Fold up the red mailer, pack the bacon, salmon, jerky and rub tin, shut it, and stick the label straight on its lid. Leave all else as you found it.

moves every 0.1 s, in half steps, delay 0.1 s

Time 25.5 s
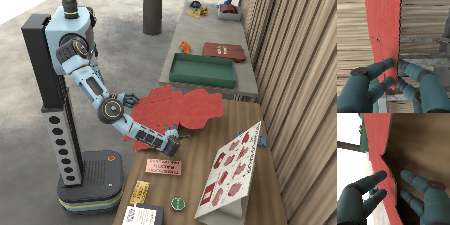C538 R520730502509543590523587456021t519482631i519518631m481518631r481480631e450667461 L464756599599506488494600500000t519507630i519493630m481494630r481507631e386686633

R506498565t500503499i500496499m500496499r500503499e505504511
R506498558t500510496i500485494m500485494r500515494
R504498551t500509496i500487494m500486493r500514494
R503498534t500504499i500494498m500493497r500506498
Ri500496499m500495499r500502500
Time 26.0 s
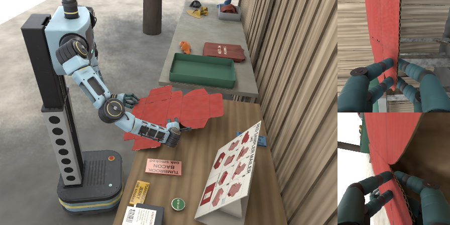C538 R522730515509543590523587456000t519491628i519506627m481508628r481493627e451668463 L464756599599506488494600501000t519507630i519493630m481494630r481507631e385686633

Rt500507498i500487494m500485494r500511496
Rt500516492i500475484m500473484r500522487
Rt500518490i500471480m500470479r500526483 Lm500532477r500462468
hold
Ri500472480
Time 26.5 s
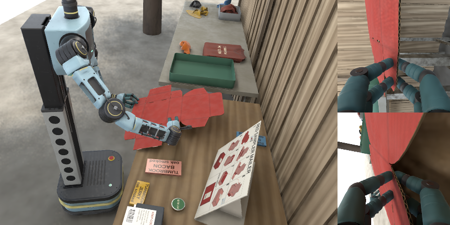C538 R522730517509543590523587456000t519492628i519506628m481507628r481494627e451668464 L463756600599506488494600500000t519507630i519493630m481494630r481507631e385686633

hold
hold
R495506504502498487500 L499474502505500525500
R496512502504496473500 L493446503507500546500
R494518501504496462500 L493428500509500562500
R493518500505494457500 L497422498508502566500
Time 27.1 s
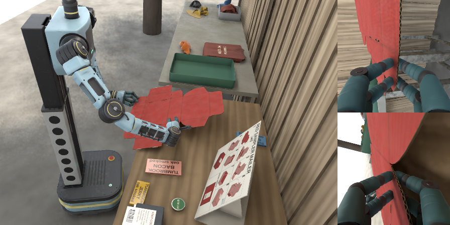C538 R522731518512541590531585457000t519493627i519506628m481507628r481494627e450669464 L463752601597522491478598503000t519507630i519494630m481494630r481507631e380682639

R491518499505494457500 L507424493506504565500
R490518500503490456500i500471478r500526482 L517424490504506561500
R490518500503490456500t500515492i500470478r500527482 L526430484503506563500i500532477m500532478r500462467
R488518504502488458500 L533438484504504566500
R485512507500490461500 L537446482506504569500
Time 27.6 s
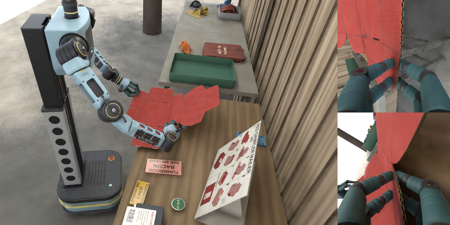C538 R522734517518534592558572462000t519494627i519506628m481506628r481493627e449672467 L465739601577564493437577508000t518508630i519495629m481494630r481507631e373671652

R483504508498492467500 L542452481506504569500i500530479
R482498509496494471500 L549458478506504569500t500475484i500532476m500534474r500464472
R482496509496494473500i500472480 L556462478506502569500
R483496508495494475500 L562472480504502568500
R483496508495494475500 L567482480504502568500
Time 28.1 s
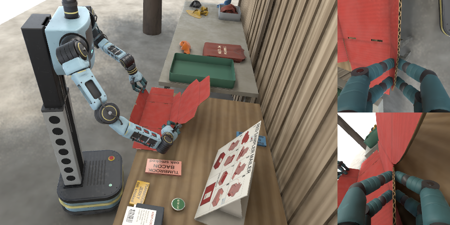C538 R520735517523531592574556463000t519493627i519506627m481506628r481493627e445674467 L474731599536593498408536512000t518508630i519495629m481493630r481506630e396674654

R482496509494494474500 L568494482504502568500
R483496510494494474500 L567506480505500567500
R483498510493494475500 L561518481505500567500t501477486i500533474r500467474
R483498510494494477500 L554526481506500565500
R484498509494494477500 L541530482505500559500
